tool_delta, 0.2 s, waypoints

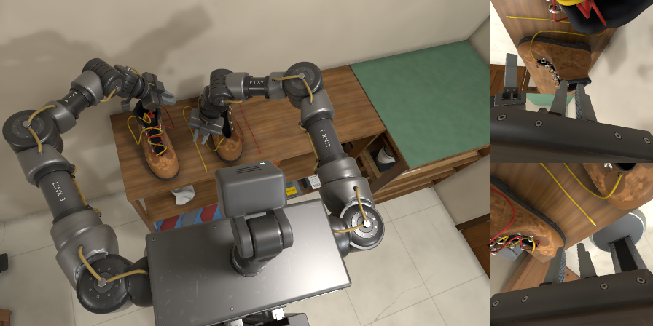R -56 1023 570, -24 96 -16, 96 21 -17, 20. L -159 936 673, 57 76 30, -29 -15 94, 14. Base. Camera 1196, 9 90 43, 99 -10 0

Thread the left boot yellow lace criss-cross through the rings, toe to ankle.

R496516519491504483500 L485501517500500500500 B500500500
